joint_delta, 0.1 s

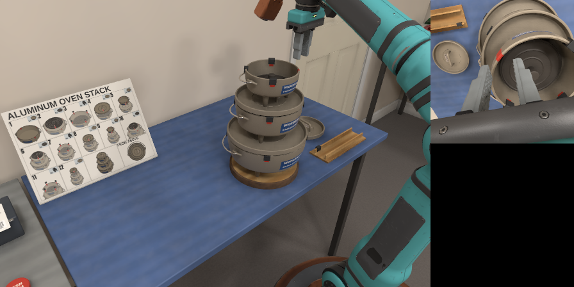R joints 40 -16 87 1 109 -19, 357 -247 422, 1 1 -100, 36 93 1, 29. Camera 155 708 762, 37 -74 -57, -90 -44 -1

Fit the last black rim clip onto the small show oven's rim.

R589516488493496653500
